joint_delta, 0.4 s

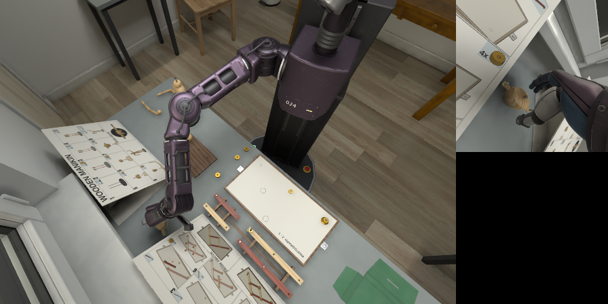R joints 89 29 -118 63 60 -70 81, 629 -276 807, -16 -20 -97, 79 -61 0, 58, tips 13 4 105, 20 74 105, 5 75 106, -9 34 55, -18 32 50. Torso joints 596. Base. Camera 651 17 1606, -40 -23 -89, -46 89 -2

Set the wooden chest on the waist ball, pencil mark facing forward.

R490492501477498503502501t500499500i500500500m500501500r500500499l500500500 B500500500
